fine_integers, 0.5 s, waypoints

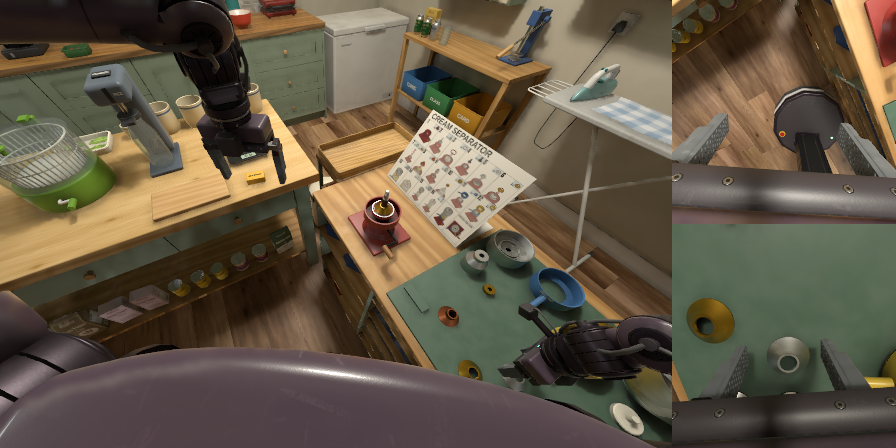R 225 -412 68, 0 0 -100, 57 -82 0, 72. L 461 221 374, 0 0 -100, 0 -100 0, 110. Base. Camera 126 7 692, 58 7 -81, 12 -99 0
22466,-41229,6802,-29954,-9374,-63,7237,46099,22065,37404,-31412,-3,42,11000,0,0,0

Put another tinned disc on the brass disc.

19778,-43482,6204,-29979,-9384,-54,7237,46160,22076,37380,-31415,-4,28,11000,3,5,1
